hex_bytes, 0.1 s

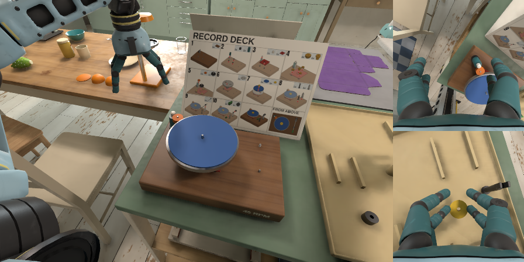R 653 414 312, 26 87 43, 86 0 -52, 27, tips 18 -22 131, 19 22 131, -19 24 131, -19 -24 131. L -152 279 461, 0 100 0, 95 0 31, 112, tips 19 66 131, 19 -66 131, -19 -66 131, -19 66 131. Base. Camera 490, 0 72 70, 100 0 0

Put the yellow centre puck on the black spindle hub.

7A56C57988537F975DC118008008008008008008007F37FF800800800800800800800800800000800800800800800800800800800800800800800800800
